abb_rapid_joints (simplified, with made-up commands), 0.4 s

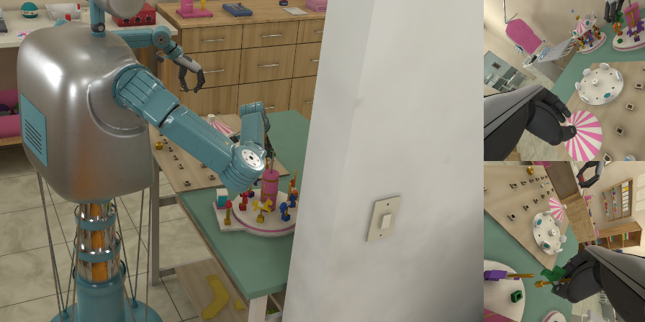R joints 45 48 -53 112 41 -57 -13, 512 -202 181, 39 -24 -89, 52 85 -1, 7, tips 15 34 124, 21 56 126, 5 56 126. L joints 54 56 -51 99 70 -58 -1, 526 270 219, 4 0 -100, -81 58 -3, 18, tips 15 -30 124, 21 -63 125, 4 -63 125. Torso joints 393. Base. Camera -609 -1416 1084, 56 67 -50, 79 -61 7
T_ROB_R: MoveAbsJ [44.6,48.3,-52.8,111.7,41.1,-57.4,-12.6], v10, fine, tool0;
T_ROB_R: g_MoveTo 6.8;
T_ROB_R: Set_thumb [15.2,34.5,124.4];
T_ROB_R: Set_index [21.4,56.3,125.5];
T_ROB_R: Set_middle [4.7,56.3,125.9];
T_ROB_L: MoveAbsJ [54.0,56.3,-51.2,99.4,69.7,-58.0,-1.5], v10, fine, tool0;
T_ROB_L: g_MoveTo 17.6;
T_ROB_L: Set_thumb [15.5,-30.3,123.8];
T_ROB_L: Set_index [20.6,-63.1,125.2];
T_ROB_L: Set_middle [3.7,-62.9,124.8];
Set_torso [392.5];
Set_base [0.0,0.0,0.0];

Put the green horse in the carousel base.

T_ROB_R: MoveAbsJ [38.9,41.9,-50.4,104.1,21.7,-63.3,8.3], v200, fine, tool0;
T_ROB_R: g_MoveTo 0.0;
T_ROB_R: Set_thumb [17.0,50.1,118.9];
T_ROB_R: Set_index [20.2,46.2,121.7];
T_ROB_R: Set_middle [4.8,49.7,123.0];
T_ROB_L: g_MoveTo 18.3;
T_ROB_L: Set_thumb [15.4,-29.9,124.0];
